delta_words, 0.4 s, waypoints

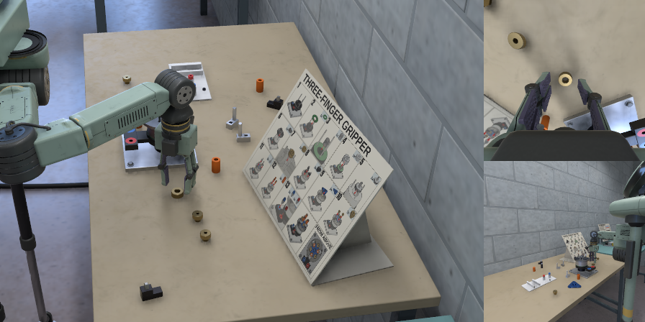R -122 1094 1454, 0 100 0, -95 0 31, 49. Base. Camera 1139, 1 58 81, 100 -3 0

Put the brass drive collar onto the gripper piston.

R left 1 down 20 away 1 B500500500
